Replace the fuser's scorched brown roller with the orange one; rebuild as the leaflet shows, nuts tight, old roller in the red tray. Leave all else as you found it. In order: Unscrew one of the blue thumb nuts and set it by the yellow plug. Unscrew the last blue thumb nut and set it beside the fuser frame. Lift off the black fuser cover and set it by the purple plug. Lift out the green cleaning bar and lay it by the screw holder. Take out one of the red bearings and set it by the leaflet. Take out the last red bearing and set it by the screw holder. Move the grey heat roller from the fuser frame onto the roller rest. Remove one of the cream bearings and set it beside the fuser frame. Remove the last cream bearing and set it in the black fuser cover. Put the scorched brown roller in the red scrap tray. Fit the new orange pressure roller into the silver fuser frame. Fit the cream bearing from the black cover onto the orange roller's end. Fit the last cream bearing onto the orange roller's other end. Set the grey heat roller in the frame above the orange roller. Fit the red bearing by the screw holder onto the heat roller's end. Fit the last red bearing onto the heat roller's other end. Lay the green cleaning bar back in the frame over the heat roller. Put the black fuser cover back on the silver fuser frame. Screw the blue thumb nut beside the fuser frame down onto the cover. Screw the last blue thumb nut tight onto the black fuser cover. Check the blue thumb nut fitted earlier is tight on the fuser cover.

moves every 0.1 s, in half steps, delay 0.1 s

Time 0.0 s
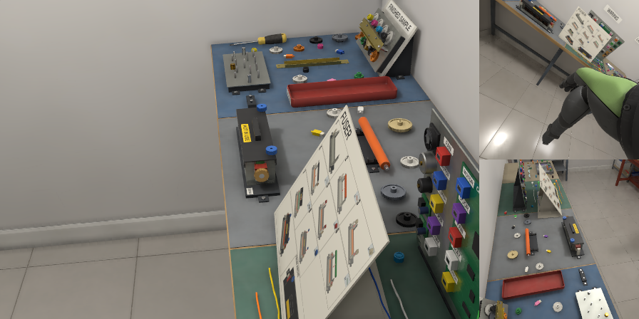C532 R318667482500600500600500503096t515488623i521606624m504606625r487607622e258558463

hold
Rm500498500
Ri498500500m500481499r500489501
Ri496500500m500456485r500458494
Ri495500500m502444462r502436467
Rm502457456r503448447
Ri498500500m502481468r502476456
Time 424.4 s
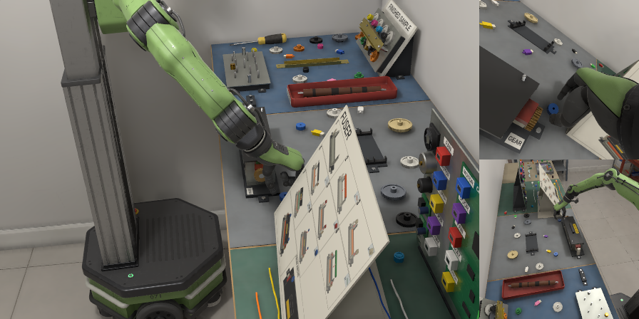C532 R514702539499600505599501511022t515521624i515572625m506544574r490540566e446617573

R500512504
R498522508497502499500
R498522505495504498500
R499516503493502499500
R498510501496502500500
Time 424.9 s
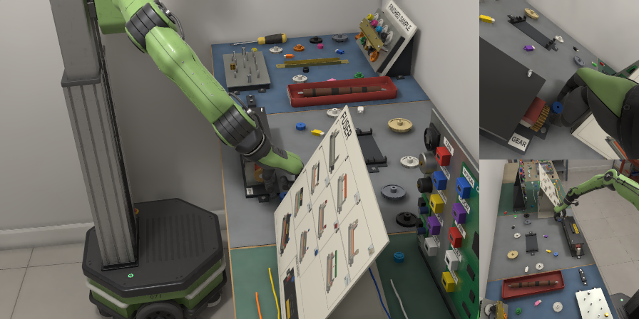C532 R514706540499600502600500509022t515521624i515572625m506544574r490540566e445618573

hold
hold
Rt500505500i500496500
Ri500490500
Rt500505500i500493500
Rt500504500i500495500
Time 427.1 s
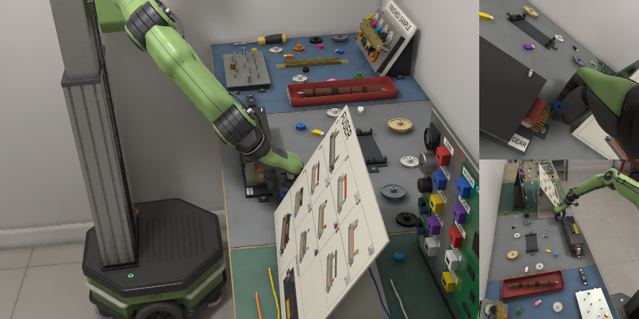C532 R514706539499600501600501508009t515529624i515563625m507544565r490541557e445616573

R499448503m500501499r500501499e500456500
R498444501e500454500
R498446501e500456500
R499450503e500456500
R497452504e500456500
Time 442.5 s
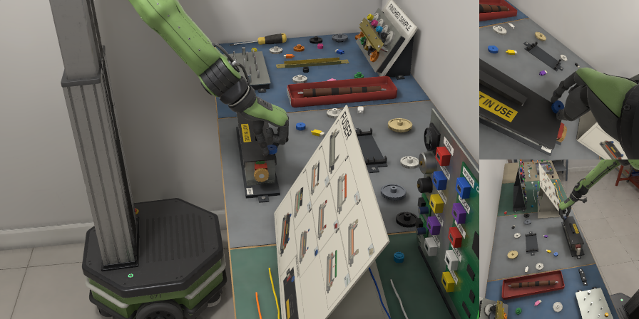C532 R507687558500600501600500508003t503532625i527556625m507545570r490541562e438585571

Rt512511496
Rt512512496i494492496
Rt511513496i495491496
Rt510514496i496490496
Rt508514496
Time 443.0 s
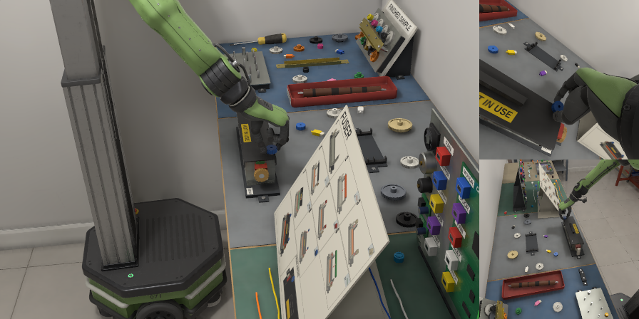C532 R508687558500600501600500508010t511528624i519561625m507545570r490541562e438585571

Rt503500499i498502500
Rt501496499i499505500
hold
Rt495498500i504503500
Rt489501500i510499500
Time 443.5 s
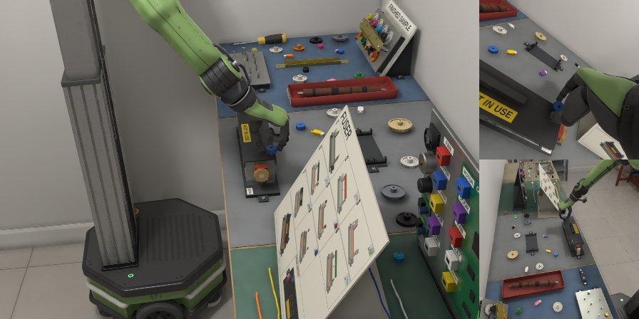C532 R508687559500600501600500508015t515525624i516566625m507545570r490541562e438585571

Rt486505500i514495500
Rt488507500i512493500
Rt496509500i505492499
Rt504511500i497489498
Rt510513499i493487497
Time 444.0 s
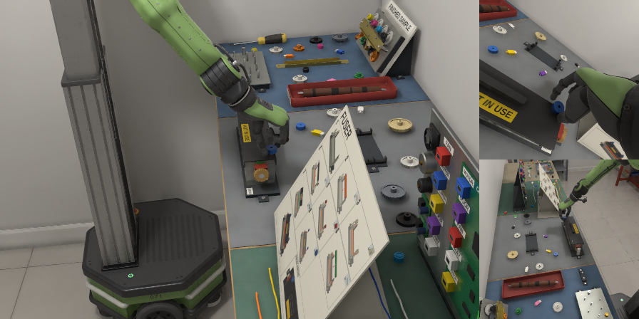C532 R508687558500600501600500508007t500531624i531560625m507545570r490541562e438585571

Rt512510499i494491497
hold
Rt511509498i495493497
Rt511509498i494493497
Rt512510497
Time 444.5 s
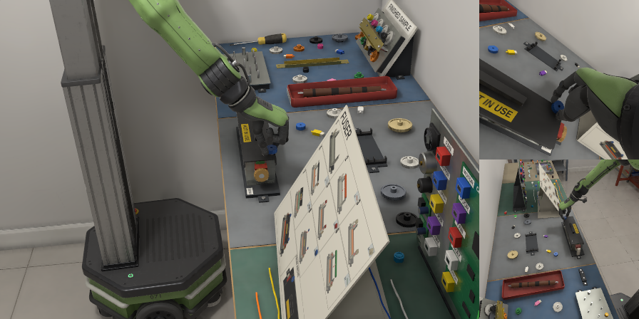C532 R507687558500600501600500508004t504532625i527556624m507545570r490541562e438585571

Rt512511496i494492496
Rt512512496i495491496
Rt511513496i495491496
Rt509514496
Rt503501500i496502500
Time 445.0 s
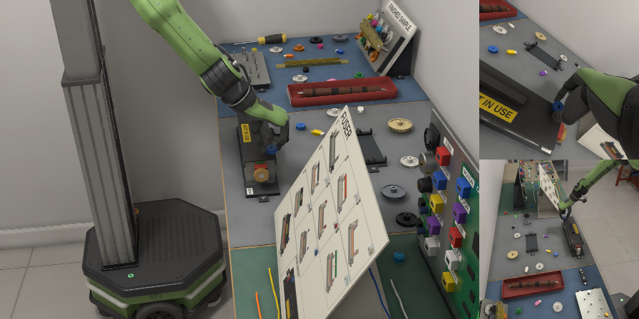C532 R508687558500600501600500508010t512528624i519561625m507545570r490541562e438585571

Rt501498500i498504500
Rt501496500i499505500
Rt498497499i503503500
Rt492500499i508501500
Rt487504500i513496500
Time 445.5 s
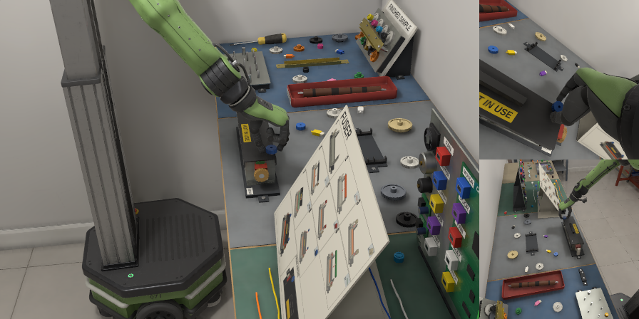C532 R508687559500600501600500508016t515525624i516567625m507545570r490541562e438585571

Rt486507500i513493500
Rt492508500i507492499
Rt501510499i500491498
Rt508512499i494488497
Rt510513498i493488496
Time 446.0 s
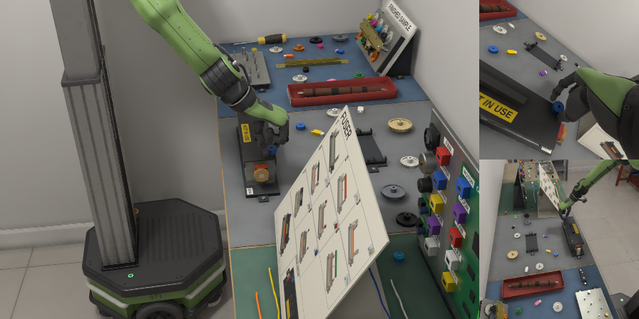C532 R507687558500600501600500508005t500532624i530558624m507545570r490541562e438585571

Rt511509499i495493498
Rt511509499
Rt512509498i495493497
Rt512510497i494493496
Rt513510497
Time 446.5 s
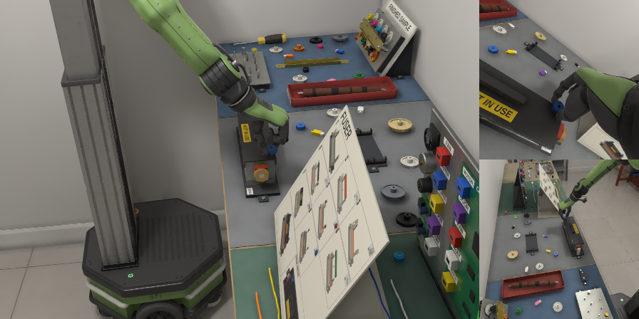C532 R507687558500600501600500508005t504531624i525558625m507545570r490541562e438585571

Rt512512496i494491496
Rt511513496i495490496
Rt510514496
Ri499489497
Rt502499499i499503500
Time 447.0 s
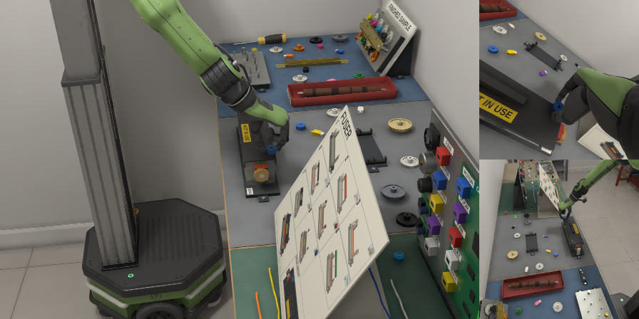C532 R508687558500600501600500508010t513528625i517562625m507545570r490541562e438585571

Rt500496499i499505500
Rt499496500i501505500
Rt494498500i506502500
Rt488502500i511498500
Rt485507500i513494500
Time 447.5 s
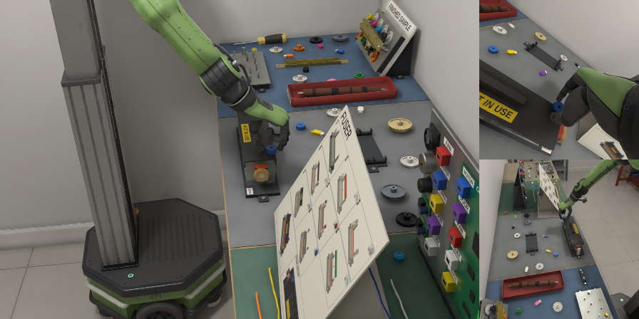C532 R508687559500600501600500508017t514524624i517567625m507545570r490541562e438585571

Rt490508500i510493500
Rt498509500i503492499
Rt506511499i496489498
Rt510513498i493487496
Rt511510499i494491497
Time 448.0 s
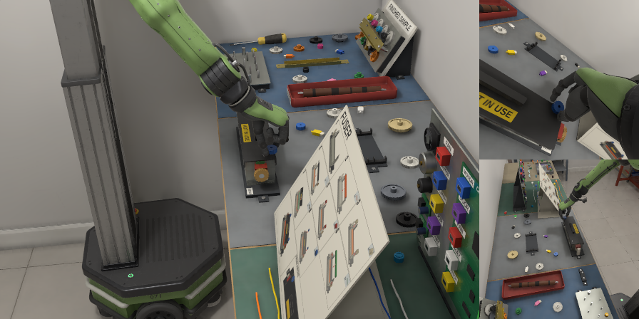C532 R507687558500600501600500508003t501532624i529557624m507545570r490541562e438585571

Rt511509499i495493497
Ri495493497
Rt512510498i495493497
Rt512510497i495492496
Rt512511496i494492496
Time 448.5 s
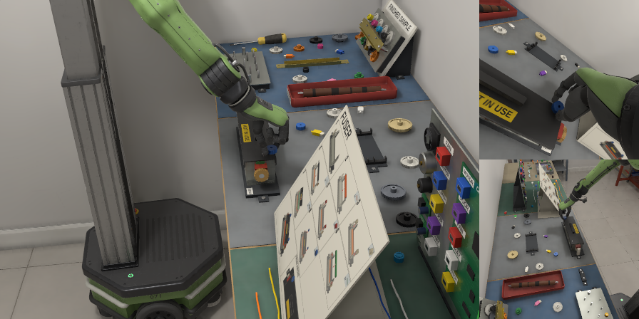C532 R507687558500600501600500508006t504531625i525558625m507545570r490541562e438585571

Rt512512496i495491496
Rt511513496i496490496
hold
Rt503500499i497502500
Rt501497499i498504500
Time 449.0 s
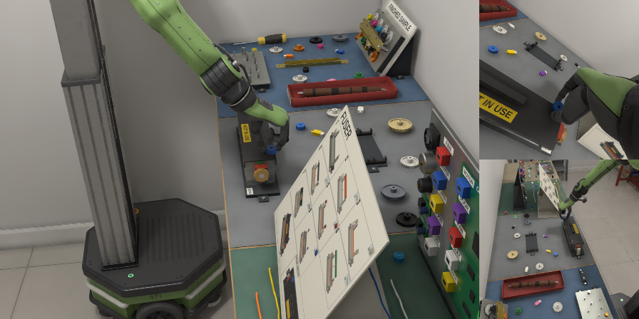C532 R508687558500600501600500508010t514528625i517562625m507545570r490541562e438585571

Rt500496499i499505500
Rt496498500i503503500
Rt491501500i509500500
Rt486505500i513496500
Rt487507500i512493500
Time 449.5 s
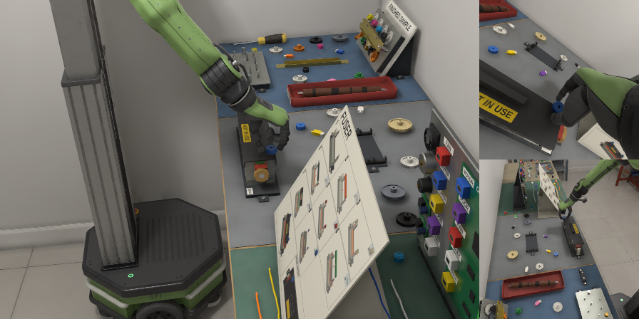C532 R508687559500600501600500508016t511525624i519567625m507545570r490541562e438585571

Rt494508500i506492499
Rt503510499i499490498
Rt509513499i494488497
Rt512510499i494490497
Ri495493498
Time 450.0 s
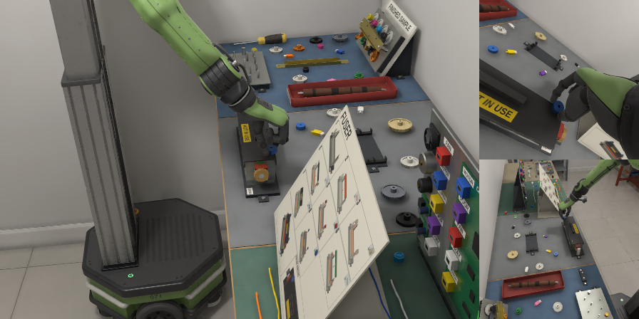C532 R507687558500600501600500508002t502533624i528556624m507545570r490541562e438585571

Rt511509499i495493497
Rt512509498i495493497
Rt512510497i495493496
Rt512511496i494492496
Rt512512496i494491496
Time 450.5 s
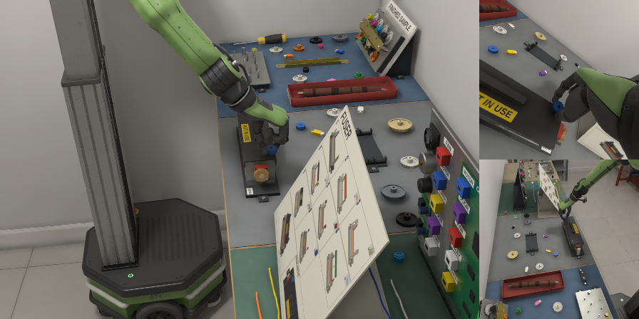C532 R507687558500600501600500508006t506530625i525559625m507545570r490541562e438585571

Rt511513496i495490496
Rt510514496i497489496
Rt504501499i497501500
Rt502499499i498503500
Rt501496499i500505500
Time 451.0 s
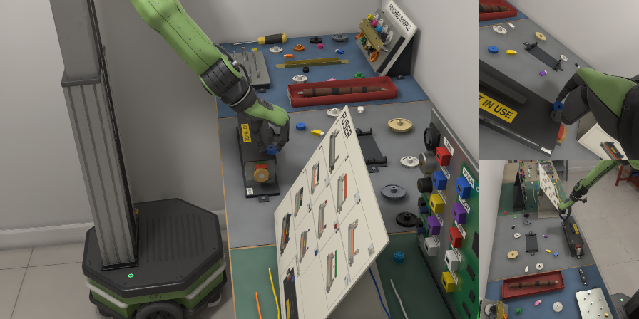C532 R508687558500600501600500508011t515528624i516563625m507545570r490541562e438585571

Rt499497500i502504500
Rt493499500i507502500
Rt487503500i512497500
Rt485507500i513493500
Rt491508500i509492500
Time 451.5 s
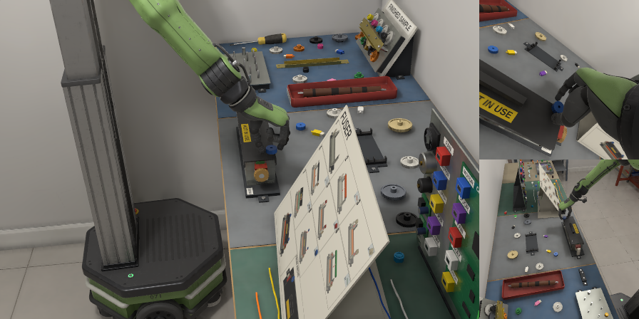C532 R508687558500600501600500508016t509525624i522567625m507545570r490541562e438585571

Rt499510500i501491499
Rt507512499i495489497
Rt510513498i493488496
Rt512509499i495492497
Ri495493497
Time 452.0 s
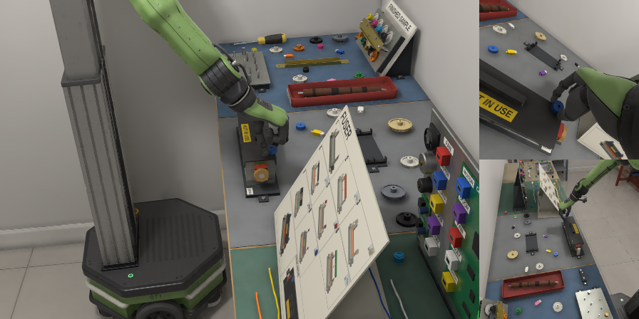C532 R507687558500600501600500508002t502533624i528556624m507545570r490541562e438585571

Ri495493497
Rt512510498i495493497
Rt512511497i494492497
Rt513511496i494492496
Rt512512496i495491496
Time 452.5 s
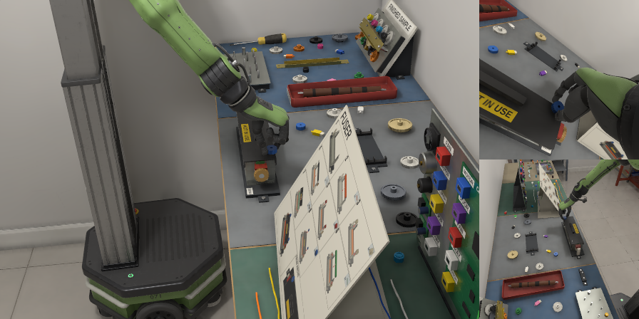C532 R507687558500600501600500508007t506530625i524559625m507545570r490541562e438585571

Ri496490496
Rt509514496
Rt503500499i497502500
Rt502497499i499505500
Rt500496500i500505500
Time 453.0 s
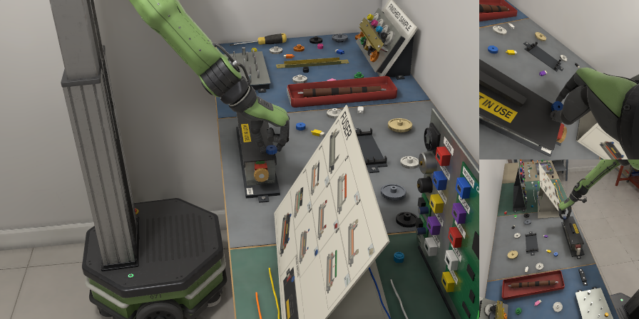C532 R508687558500600501600500508011t515528625i516563625m507545570r490541562e438585571

Rt495498500i504503500
Rt489501500i510499500
Rt486506500i514495500
Rt488507500i512493500
Rt496509500i505492499
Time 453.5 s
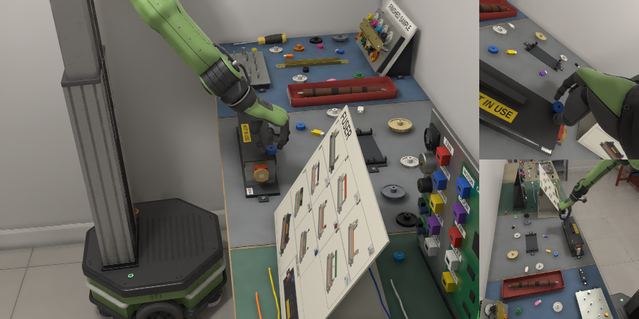C532 R508687558500600501600500508014t506526624i525565625m507545570r490541562e438585571

Rt504511499i497489498
Rt510513498i493487496
Rt512510499i494491497
hold
Ri495493497
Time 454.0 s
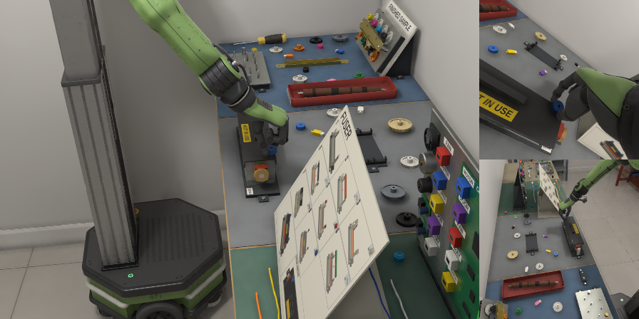C532 R507687558500600501600500508002t502533624i528556624m507545570r490541562e438585571

Rt511509498i495493497
Rt512510497i494493497
Rt512511496i494492496
Rt512512496i494491496
Rt511513496i495490496
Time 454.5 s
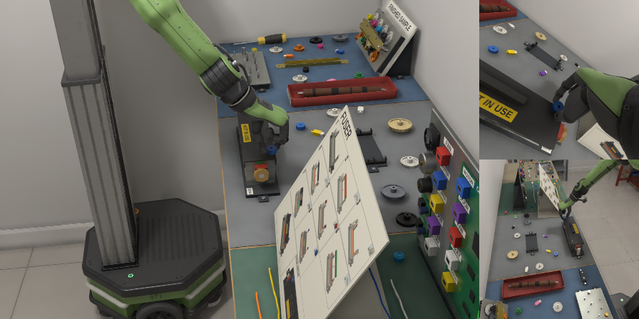C532 R507687558500600501600500508008t508529625i522560625m507545570r490541562e438585571

hold
Rt504514496i499489496
Rt502507498i500495498
Rt501499499i500503500
Rt501496499i500505500
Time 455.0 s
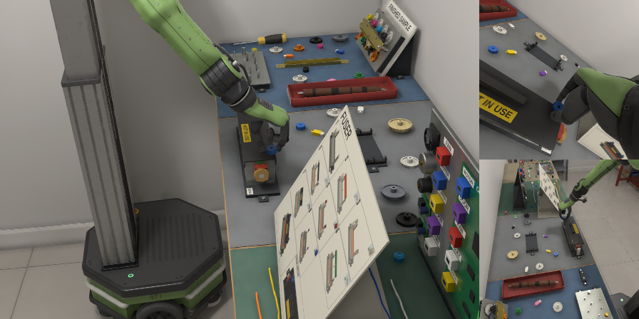C532 R508687558500600501600500508011t514528625i515562625m507545570r490541562e438585571

hold
hold
hold
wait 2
Rt500501501i500501501m500500502r500499503
Rr500499504
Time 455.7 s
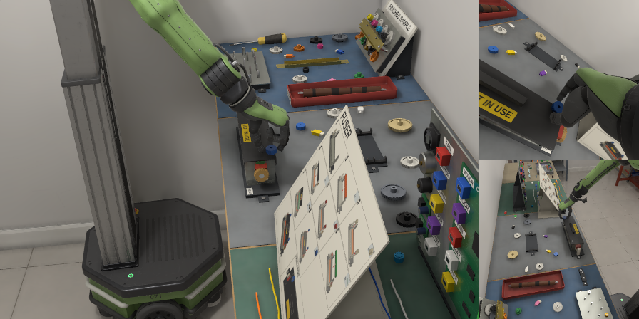C532 R508687558500600501600500508017t515524624i515567625m507545570r490541562e438585571

Ri500499501m500499504
Rt500505500i500494500
Rt500505500i500493500
Rt500505500i500493499
Rt500501500i500497499
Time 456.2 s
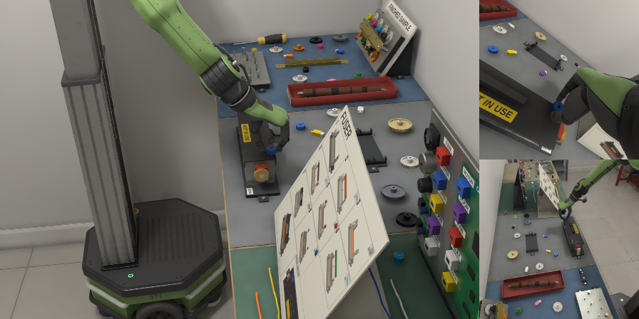C532 R507687558500600501600500508011t515527625i515564626m507544574r490540566e438585571

Rt500507498i501492497m500500499r500500499
Rt501512497i502487496m500500497r500500497
Rt501515495i502485495
Rm500500497r500500497
Rm500500497r500500497
Rt501514496m500500497
Ri503485495m500500497r500500497
hold
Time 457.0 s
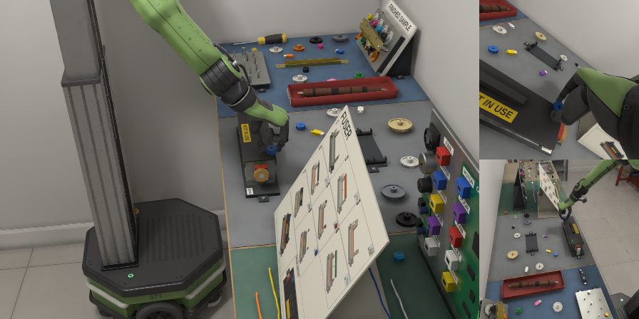C532 R508687559500600501600500508010t515529624i515563625m507544569r490541561e438585571

Rm500500497r500501497
hold
Rm500500497r500501498
hold
Rm500500497r500501498
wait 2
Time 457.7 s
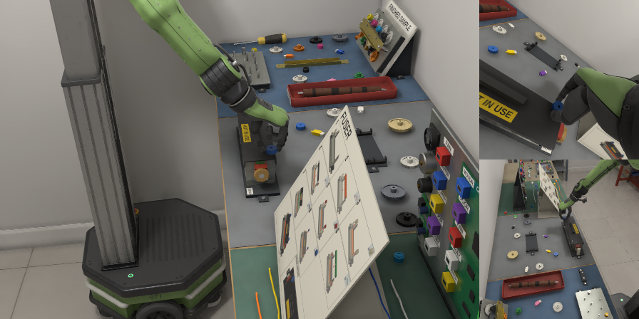C532 R508687558500600501600500508010t516529624i516563625m507544564r490542557e438585571

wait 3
Rt501510497i501490497m500500501r500500501
Rt500497500i500503500m500500502r500499502
Rt499495500i501505500m500500503
Rt494497500i505503500m500500503r500499502
Rt489501500i511499500r500500502
Rt486506500i514494500m500500502r500500502
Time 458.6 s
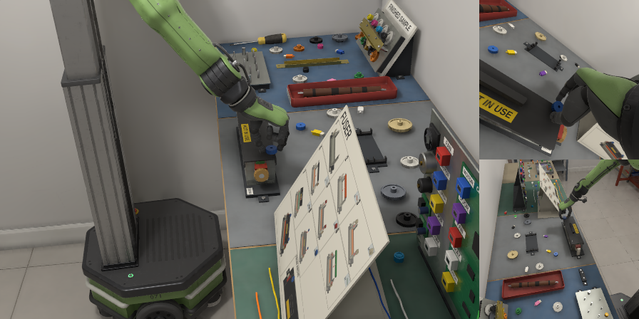C532 R508687558500600501600500508015t514525624i518566625m507544566r490541558e438585571

Rt489508500i511492500r500500502
Rt497509500i503491499m500500502
Rt506512499i495488497r500500501
Rt511515498i491485495r500500501
Rt514511499i494490497
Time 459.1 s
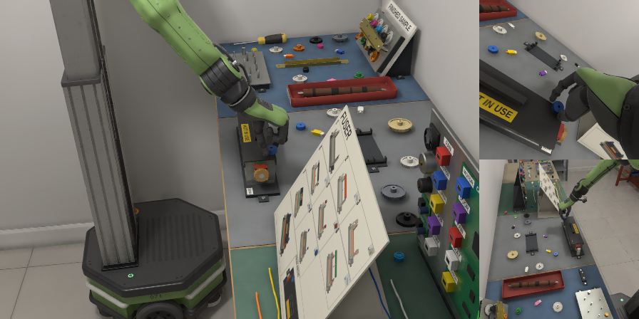C532 R507687558500600501600500508002t501532624i530556625m507544568r490541560e438585571

Ri494491497m500500501
Rt513511498i494491496
Rt513512496
Rt513513496i494490495r500500501
Rt514514495i494489495
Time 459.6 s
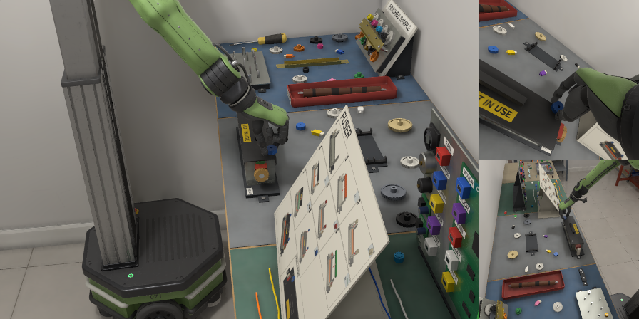C532 R507687558500600501600500508005t505530625i526557625m507544569r490541561e438585571

Rt513515495i494489495
Rt511517494
Rt509517494i497486494
Rt503500499i496502499
Rt502497500i497504500
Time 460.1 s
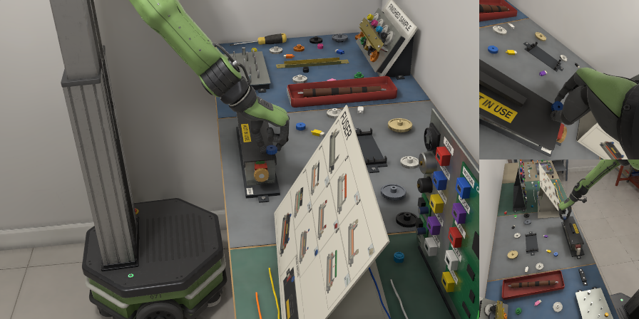C532 R508687558500600501600500508010t515528624i518562626m507544569r490541562e438585571

Rt501496500i500505500
Rt497497500i503503500
Rt490500500i509500500
Rt485504500i514496500
Rt485508500i514493500
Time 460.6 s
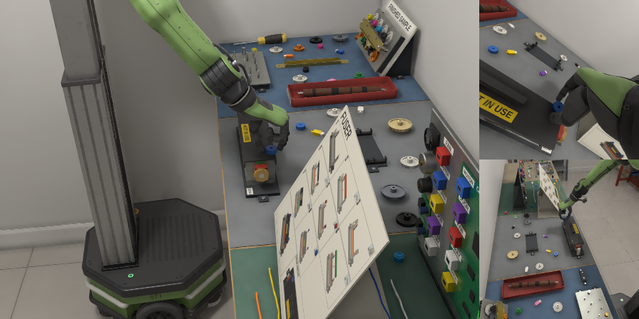C532 R508687558500600501600500508015t511525624i521566625m507544569r490541562e438585571

Rt493509500i507492500
Rt503512499i499489498
Rt510514498i492486496
Rt512515497i492486495
Rt513510499i494491497
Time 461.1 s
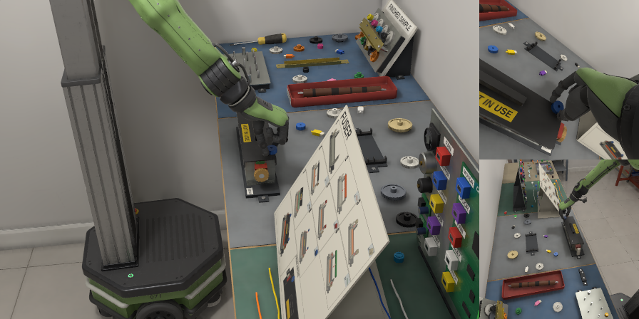C532 R507687558500600501600500508001t502534624i528555625m507544569r490541562e438585571

Rt513510498
Rt514510497i494491495
Rt514512496i494490495
Ri493490495
Rt513515495i494489495
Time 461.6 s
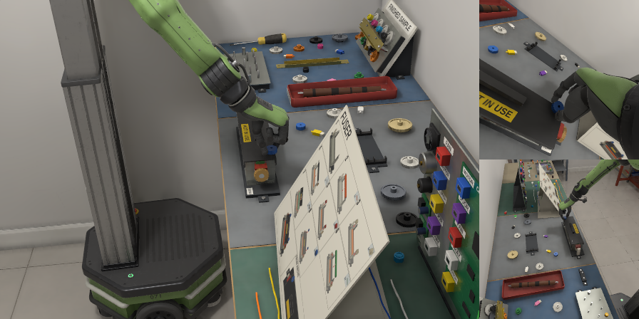C532 R507687558500600501600500508006t507530625i525558625m507544569r490541562e438585571

Rt512516495i495488495
Ri497486495
hold
Rt502499499i497503500
Rt501496499i498505500
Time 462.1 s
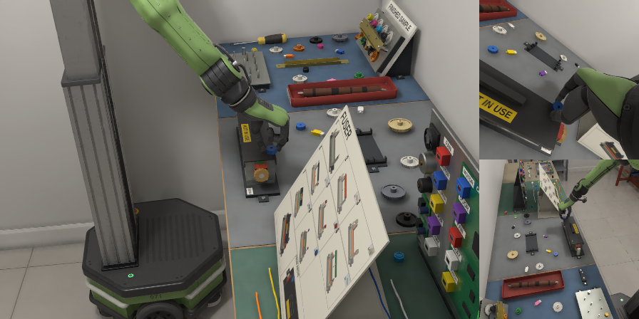C532 R508687558500600501600500508010t516528625i517562626m507544569r490541562e438585571

Rt499496500i501505500
Rt493498500i506502500
Rt487502500i513498500
Rt484507500i514494500
Rt489509500i510492500
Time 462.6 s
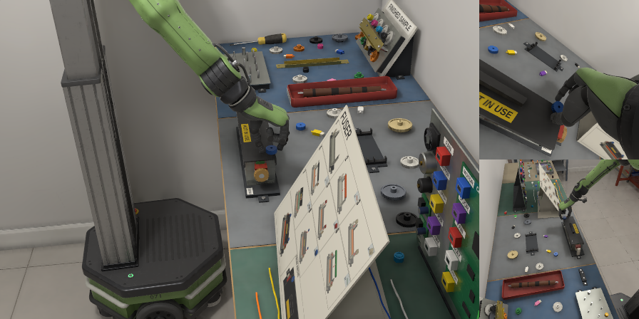C532 R508687558500600501600500508015t510525624i522566626m507544569r490541562e438585571

Rt499510500i502490499
Rt508513499i495487497
Rt512515498i491485495
Rt513511498i493490496
Rt513510498i494491496
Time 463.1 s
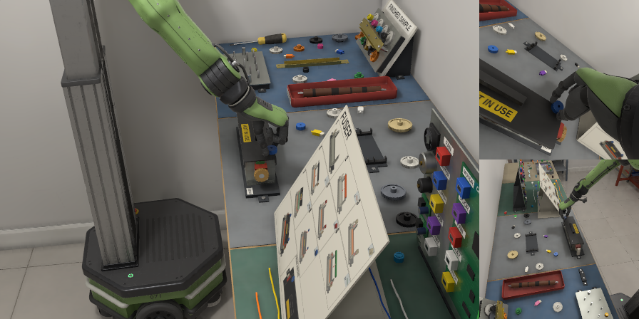C532 R507687558500600501600500508001t502533625i528555625m507544569r490541562e438585571

hold
Rt513512496i494490495
Rt513514496
Rt513515495i494489495
Rt512516495i495488495
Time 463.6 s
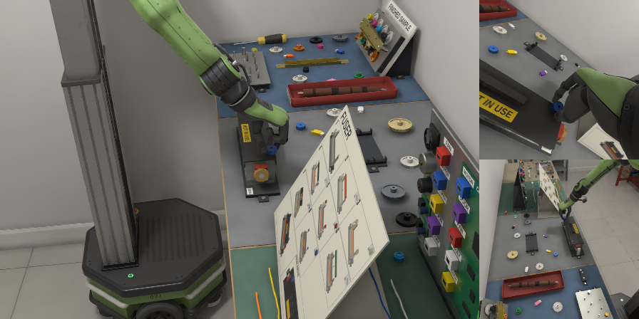C532 R507687558500600501600500508007t508529625i523559626m507544569r490541562e438585571

Rt511517494
hold
Rt502500499i497502499
Rt501496499i498505499
Rt500496500
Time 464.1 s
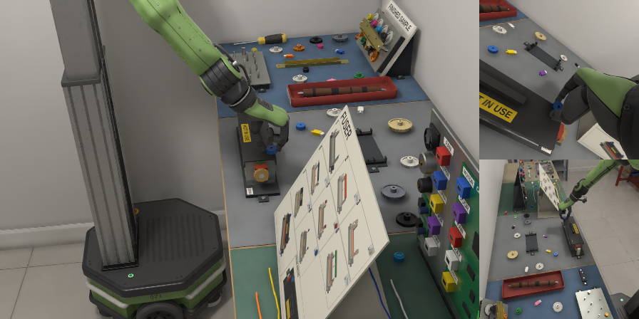C532 R508687558500600501600500508010t517528624i517562626m507544570r490541562e438585571

Rt496497500i504503500
Rt489501500i510499500
Rt484505500i514495501
Rt486508500i513493500
Rt494509500i505491500
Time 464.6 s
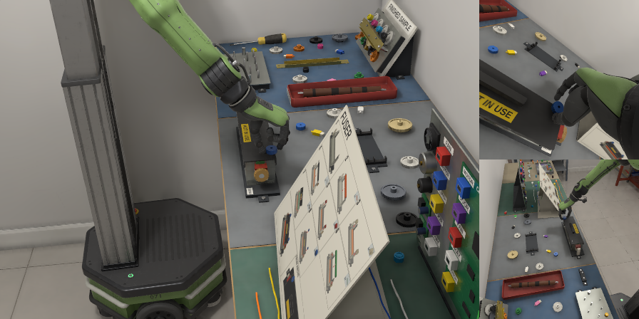C532 R508687558500600501600500508014t507526624i525565625m507544569r490541562e438585571

Rt504512499i497488497
Rt511515498i492485496
Rt514511499i493489496
hold
Rt513510498
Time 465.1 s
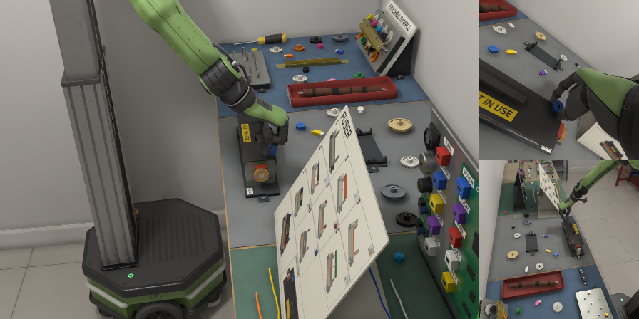C532 R507687558500600501600500508001t503533625i528555625m507544569r490541562e438585571

Rt513512497i494491496
Rt514513496i494491495
Rt514514495i494490495
Rt513515495i494488495
Rt512516495
